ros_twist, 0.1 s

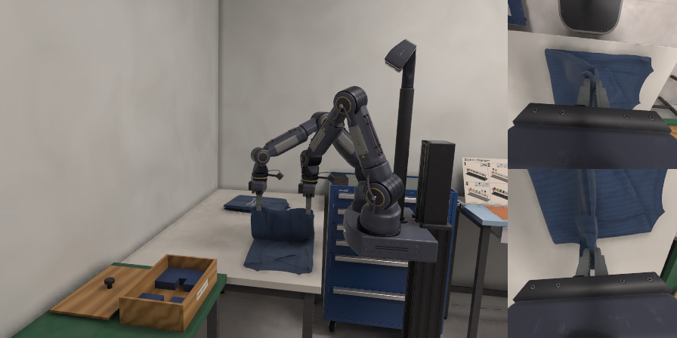R 538 42 183, 0 0 -100, 0 100 0, 7. L 330 43 183, 0 0 -100, 0 100 0, 8. Base. Camera 283 1580 614, 18 -97 -17, -98 -18 2

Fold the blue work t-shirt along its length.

right_twist: {linear: {x: -0.003, y: 0.017, z: -0.018}, angular: {x: 0.00, y: 0.00, z: 0.00}}
right_gripper: {position: 0.008}
left_twist: {linear: {x: -0.003, y: 0.016, z: -0.016}, angular: {x: 0.00, y: 0.00, z: 0.00}}
left_gripper: {position: 0.004}
cmd_vel: {linear: {x: 0.000, y: 0.000}, angular: {z: 0.00}}
